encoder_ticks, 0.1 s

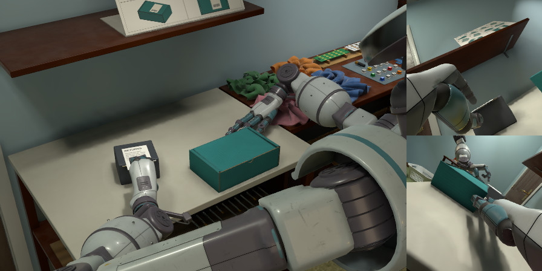R joints 78 23 -17 51 84 -99 -89, 836 -238 774, -3 32 -95, -9 94 32, 35, tips 73 128 92, 38 177 119, 6 189 125. L joints 86 67 -91 113 -65 -45 134, 764 248 882, 83 -27 -50, -47 15 -87, 11, tips 21 -36 153, 23 -81 155, 9 -54 93. Torso joints 401. Base. Camera -320 765 1732, 71 -48 -52, -57 -82 -2
2933,2305,1858,2633,3004,916,1041,35,73,128,92,38,177,119,6,189,125,3030,2812,1015,3338,1310,1537,3569,11,21,-36,153,23,-81,155,9,-54,93,401,0,0,2048

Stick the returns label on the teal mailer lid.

2932,2305,1858,2636,3004,916,1042,35,73,128,91,38,177,119,6,189,126,3031,2786,1026,3307,1317,1548,3566,11,21,-35,153,23,-81,155,9,-54,93,401,0,0,2048
